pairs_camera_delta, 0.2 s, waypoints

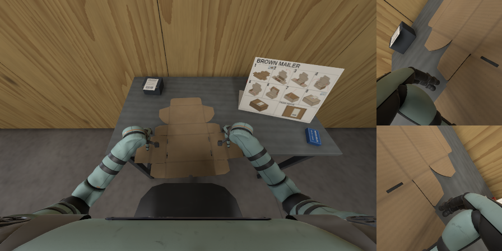R 203 65 674, 12 61 78, -7 -78 62, 81, tips 13 -11 103, 18 88 105, 4 86 106. L -207 79 664, -9 62 78, 4 78 -62, 81, tips 13 11 103, 18 -88 105, 3 -87 106. Base. Head 0 53. Camera 1425, 0 -55 -83

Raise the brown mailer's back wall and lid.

R: position x=-14 y=+3 z=-12 rotation rx=-0.1 ry=-1.5 rz=-3.2 thumb thumb_x=+0 thumb_y=+0 thumb_z=+0 index index_x=+0 index_y=+1 index_z=+0 middle middle_x=+0 middle_y=+3 middle_z=-1 | L: position x=-7 y=-14 z=-3 rotation rx=-0.1 ry=+8.2 rz=-1.2 thumb thumb_x=+0 thumb_y=+0 thumb_z=+0 index index_x=+0 index_y=-1 index_z=+0 middle middle_x=+0 middle_y=-2 middle_z=+0 | base forward=+0 left=+0 turn_left=+0.0
